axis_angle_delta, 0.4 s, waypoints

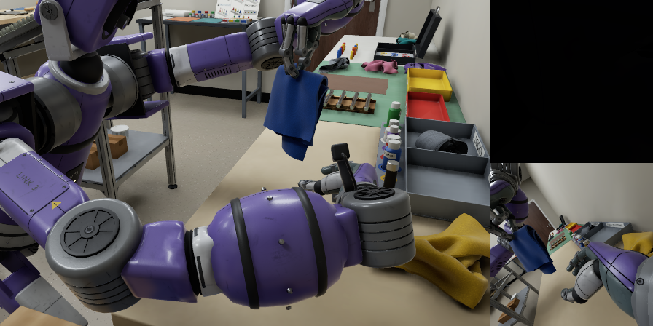R 549 -3 147, -76 52 -39, 57 82 -1, 36, tips 15 21 124, 24 72 125, 6 72 125, -10 40 66. L 473 112 292, -13 -16 -98, 59 78 -20, 1, tips 14 -32 125, 26 -46 124, 6 -48 125, -10 -43 56. Base. Camera 629 -566 455, -30 84 -45, 94 34 0

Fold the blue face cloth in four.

right position: -1.1 5.8 -0.2; rotation: 0.51 0.80 0.32 12.4; gripper: 3.6; thumb: 0.1 0.0 0.0; index: 0.0 0.0 0.0; middle: 0.0 0.0 0.0; ring: 0.0 0.0 0.0
left position: 0.0 0.0 0.0; rotation: -0.79 0.26 -0.55 0.1; gripper: 0.0; thumb: 0.4 -3.2 -1.3; index: -0.7 1.3 -0.6; middle: -0.1 1.3 -0.8; ring: 0.0 0.1 0.0
base: 0.0 0.0 0.0
